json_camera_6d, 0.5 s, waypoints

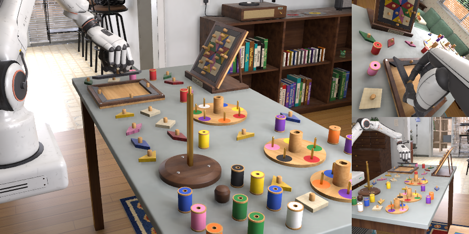R -224 -165 1575, 7 93 35, 92 8 -39, 0, tips 24 51 154, 26 79 156, 9 64 89, -15 61 79, -31 59 72. Base. Camera 1246, -1 -93 -37
{"arm": {"position": [-0.224, -0.165, 1.575], "rotation": [0.389, -0.351, 0.851, 0.918, 0.078, -0.388], "gripper": 0.000, "thumb": [0.024, 0.051, 0.154], "index": [0.026, 0.079, 0.156], "middle": [0.009, 0.064, 0.089], "ring": [-0.015, 0.061, 0.079], "little": [-0.031, 0.059, 0.072]}, "base": [0.000, 0.000, 0.000]}

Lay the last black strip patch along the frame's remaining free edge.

{"arm": {"position": [-0.228, -0.148, 1.586], "rotation": [0.397, -0.348, 0.849, 0.916, 0.091, -0.391], "gripper": 0.000, "thumb": [0.025, 0.056, 0.153], "index": [0.027, 0.075, 0.154], "middle": [0.009, 0.063, 0.089], "ring": [-0.015, 0.061, 0.079], "little": [-0.030, 0.059, 0.073]}, "base": [0.000, 0.000, 0.000]}
